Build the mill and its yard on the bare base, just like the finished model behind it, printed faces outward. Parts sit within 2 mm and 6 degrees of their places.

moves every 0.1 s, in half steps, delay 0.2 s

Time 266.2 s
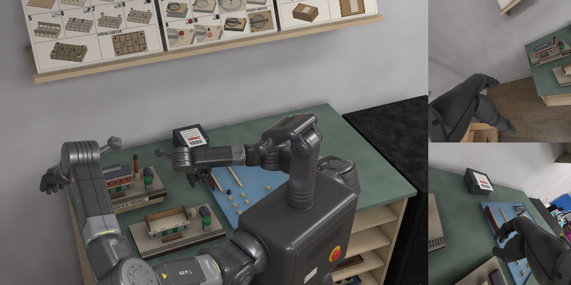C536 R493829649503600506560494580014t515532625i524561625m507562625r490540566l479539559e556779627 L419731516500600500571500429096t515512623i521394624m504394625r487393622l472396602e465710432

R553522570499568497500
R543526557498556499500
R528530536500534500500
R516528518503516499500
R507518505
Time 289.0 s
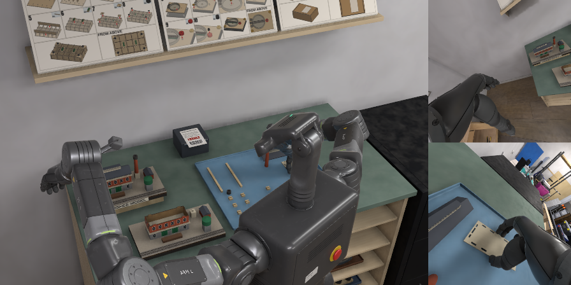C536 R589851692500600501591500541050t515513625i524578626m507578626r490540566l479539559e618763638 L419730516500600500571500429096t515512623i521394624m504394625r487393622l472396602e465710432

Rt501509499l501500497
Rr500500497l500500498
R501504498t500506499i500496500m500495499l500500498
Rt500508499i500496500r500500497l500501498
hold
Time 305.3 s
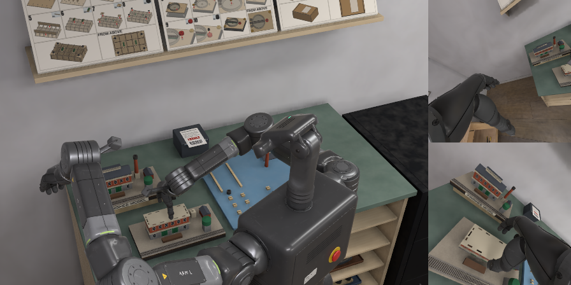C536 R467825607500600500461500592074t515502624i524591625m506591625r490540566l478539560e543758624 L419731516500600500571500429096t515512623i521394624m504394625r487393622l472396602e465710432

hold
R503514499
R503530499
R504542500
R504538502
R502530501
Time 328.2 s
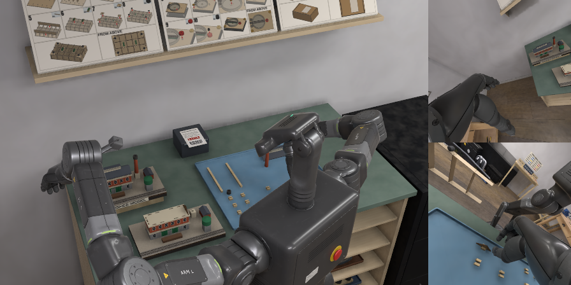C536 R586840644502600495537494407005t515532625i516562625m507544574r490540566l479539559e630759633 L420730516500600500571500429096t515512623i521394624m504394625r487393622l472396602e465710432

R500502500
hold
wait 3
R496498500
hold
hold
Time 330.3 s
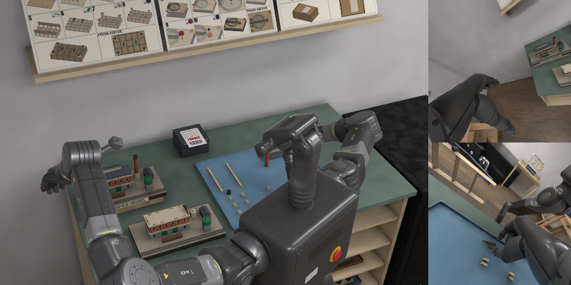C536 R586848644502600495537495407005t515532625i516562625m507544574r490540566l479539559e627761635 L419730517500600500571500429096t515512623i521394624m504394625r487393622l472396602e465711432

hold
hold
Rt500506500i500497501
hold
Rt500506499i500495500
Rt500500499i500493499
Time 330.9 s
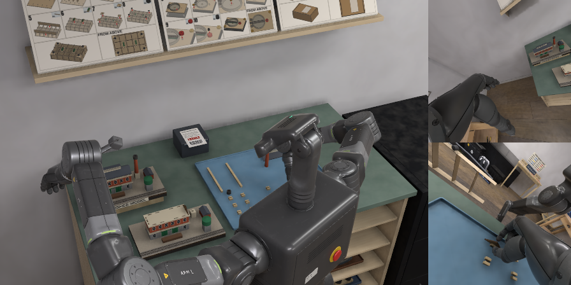C536 R586850644502600495537495407003t515534625i516561626m507544574r490540566l479539559e626762635 L419730516500600500571500429096t515512623i521394624m504394625r487393622l472396602e465711432

Ri500493499
Rt500503499i500499499
Rt501508498i501495498m500500499r500500499l500500499
Rt501510498i501495498m500500497r500500497l500500498
R500498500t501509498i501494498
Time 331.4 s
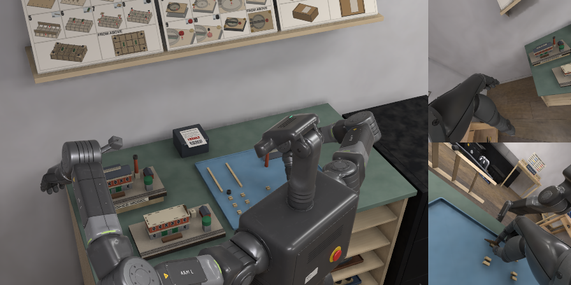C536 R586849644502600495537495407000t515536624i516555625m507544574r490540566l479539559e626762635 L419730516500600500571500429096t515512623i521394624m504394625r487393622l472396602e465711432

R500494500t501508498i501494498m500500497r500500497l501500497
R501486498t501508497i501492497m500500497r500500497
R501476498t501510497i502491497m500500497l501501498
R500470500t501511496i502490496m500500497r500500497l500501498
R498468499i502489496m500500497l500501498
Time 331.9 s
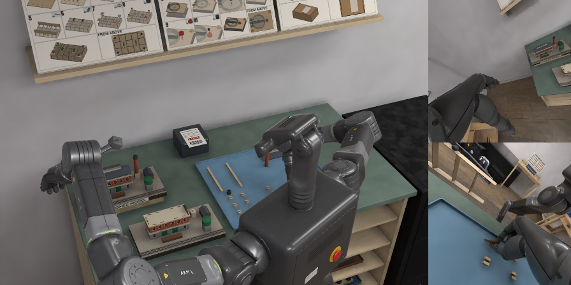C536 R586848644502600495537495407000t515540624i516553625m507544569r490540562l479539556e627761635 L419730517500600500571500429096t515512623i521394624m504394625r487393622l472396602e465711432

R498474499m500500497r500501497l500500498
hold
R500494500m500500497r500501498l500501498
R500498500
Rm500501498r500501498l500501498
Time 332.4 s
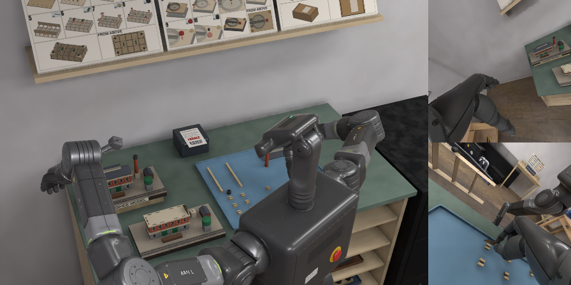C536 R586842644502600495537495407000t515540624i517553625m507544565r490541558l479540553e629759634 L419730516500600500571500429096t515512623i521394624m504394625r487393622l472396602e465711432

Rl501499501
Rl501499501
hold
Rl501499501
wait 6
R486496496500504500500
R472492490500510500500
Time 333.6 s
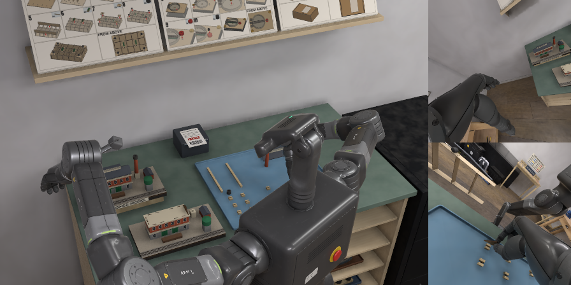C536 R586842644502600495537495407000t515540624i517553625m507545563r490542557l479540553e629759634 L419730516500600500571500429096t515512623i521394624m504394625r487393622l472396602e465711432

R449486483500518500500
R429482479500526500500
R404476471500534500500
R389472465498538499500e456498516
R377468462498542499500e449496518
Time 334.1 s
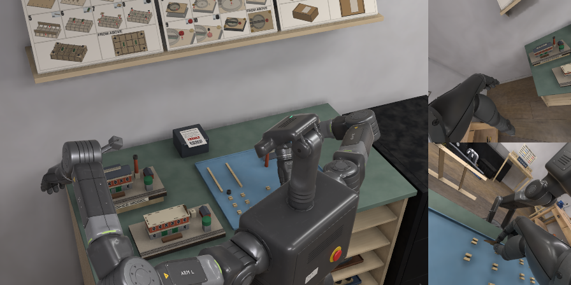C536 R572839640501600495520495402000t515540624i517553625m507545563r490542557l479540553e624760636 L420730516500600500571500429096t515512623i521394624m504394625r487393622l472396602e465711432

R375468463500544500500e450496516
R374468460500546500500e453498513
R372466460499546502500e447498513
R372466460499546502500e443496511
R372466460499546502500e440496510
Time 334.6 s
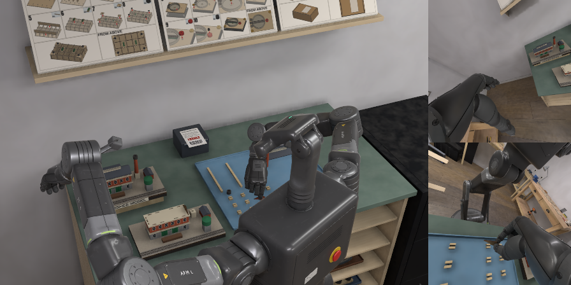C536 R540831630500600494482494402000t515540624i517553625m507545563r490542557l479540553e611760640 L419731516500600500571500429096t515512623i521394624m504394625r487393622l472396602e465711432

R374468460499546502500e436494508
R374468460499546502500e435492505
R375468461499546502500e429484503
R375466461501546503500e426482500
R375468461501546503500e420482495
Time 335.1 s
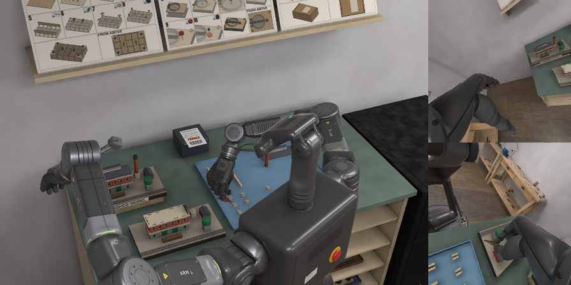C536 R508823620498600493445493417000t515540624i517553625m507545563r490542557l479540553e593757642 L419730516500600500571500429096t515512623i521394624m504394625r487393622l472396602e465711432

R374470460501546503500e413474490
R374484460499546502500e406470482
R374500460499546502500e394474473
R378504465501546503500e394468464
R385510465501544503500e395470456
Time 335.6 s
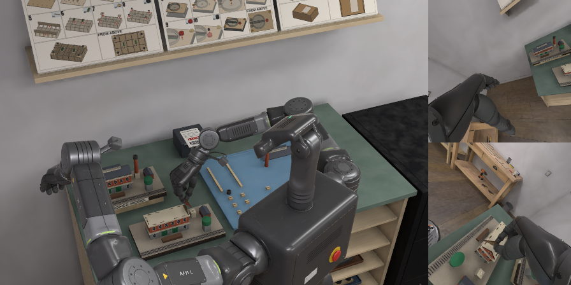C536 R475818609496600494417493444000t515540624i517553625m507545563r490542557l479540553e570751638 L419731516500600500571500429096t515512623i521394624m504394625r487393622l472396602e465710432

R404514471503536503500e406478455
R423520477503528503500e423482455
R449524487501520503500
R472530495502512501500
R489524500
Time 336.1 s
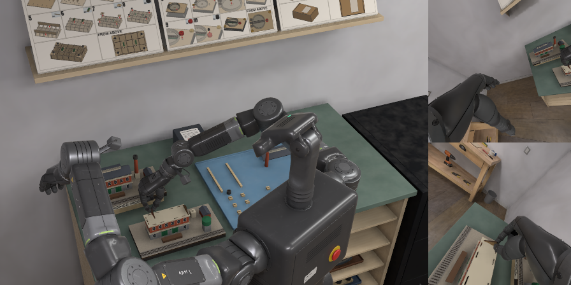C536 R452823602494600495405493470000t515540624i517553625m507545563r490542557l479540553e548747628 L419731516500600500571500429096t515512623i521394624m504394625r487393622l472396602e465711432

R499520502502502501500
R502510501
R502502501
hold
hold
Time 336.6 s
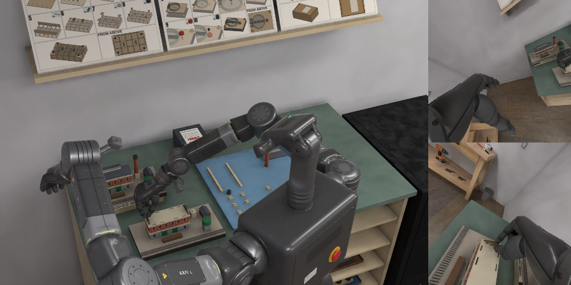C536 R450827602494600496404493473000t515540624i517553625m507545563r490542557l479540553e546749626 L419731517500600500571500429096t515512623i521394624m504394625r487393622l472396602e465710432

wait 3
R506496500
hold
hold
R504498500
hold
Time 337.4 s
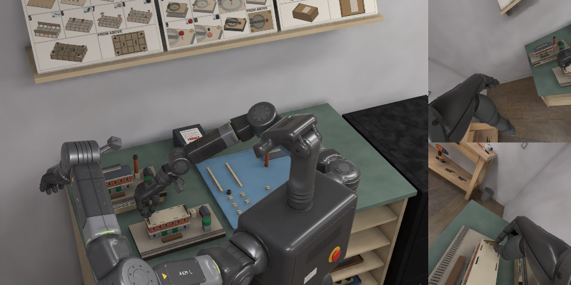C536 R451827602494600496404493473000t515540624i517553625m507545563r490542557l479540553e546749626 L419731516500600500571500429096t515512623i521394624m504394625r487393622l472396602e465710432

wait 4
R502500501
R499504502498500499500
R499506502
R500504500
R500500500
R500500500
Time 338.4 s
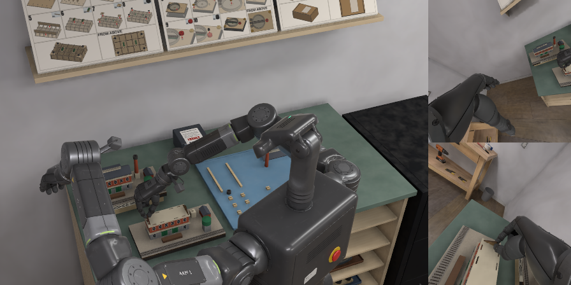C536 R450828602494600495404493473000t515540624i517553625m507545563r490542557l479540553e546750626 L419731516500600500571500429096t515512623i521394624m504394625r487393622l472396602e465710432

R502502501
R502502501
R504502502
R504502502
R504502500
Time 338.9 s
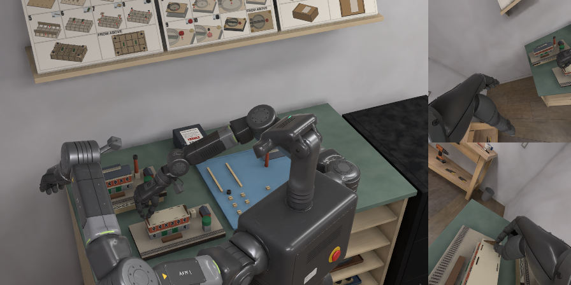C536 R450829602494600495404493473000t515540624i517553625m507545563r490542557l479540553e546751626 L419731516500600500571500429096t515512623i521394624m504394625r487393622l472396602e465710432

hold
hold
R502498501
hold
hold
